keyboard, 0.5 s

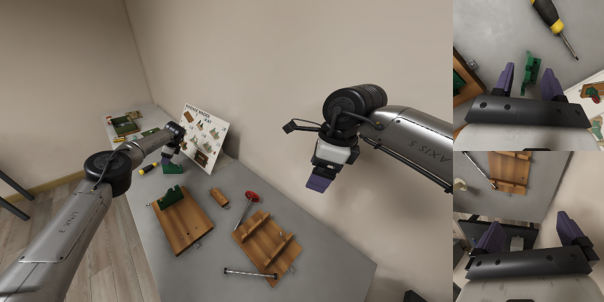R 234 276 278, 0 100 1, 50 -1 87, 94. L -309 500 603, -42 91 -2, -4 0 100, 50. Base. Head 29 37. Camera 610, 0 60 80, 100 0 0

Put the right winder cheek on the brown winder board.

L> f45 w1 e1 x40
